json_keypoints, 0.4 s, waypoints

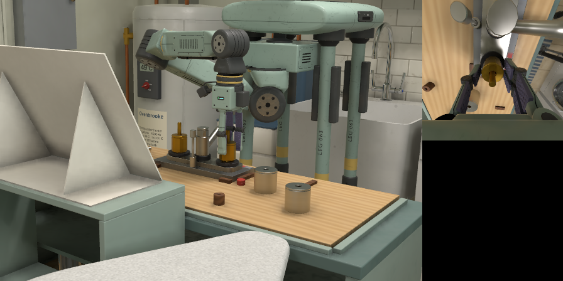R 576 107 88, 0 0 -100, -99 -12 0, 46. Camera 1732 893 412, -79 -57 -22, -59 81 2
{"arm": {"points": [576.3, 106.7, 207.9, 609.2, 110.4, 87.9, 543.7, 102.7, 87.9]}}

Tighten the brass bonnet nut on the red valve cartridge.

{"arm": {"points": [576.0, 106.4, 208.0, 610.4, 115.8, 88.1, 542.7, 96.8, 87.8]}}
